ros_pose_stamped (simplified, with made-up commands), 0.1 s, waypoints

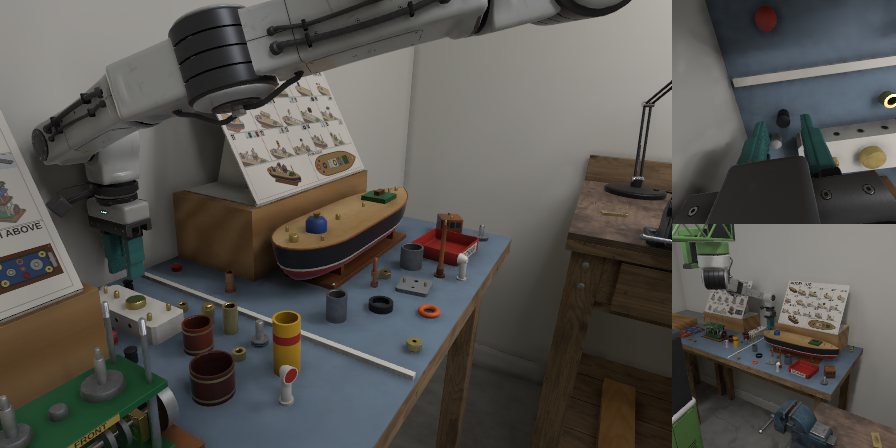R 953 -1 45, 0 0 -100, -98 17 0, 37. Base. Camera 397 559 376, 29 -90 -32, -95 -31 3
pose: {position: {x: 0.9532, y: -0.0007, z: 0.0449}, orientation: {x: 0.643, y: -0.766, z: 0.000, w: 0.001}}
gripper: {position: 0.0371}
base: {forward: 0.0000, left: 0.0000, turn_left: 0.000}

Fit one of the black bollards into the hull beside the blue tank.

pose: {position: {x: 0.9545, y: -0.0017, z: 0.0251}, orientation: {x: 0.643, y: -0.766, z: 0.000, w: 0.001}}
base: {forward: -0.0001, left: 0.0008, turn_left: 0.000}
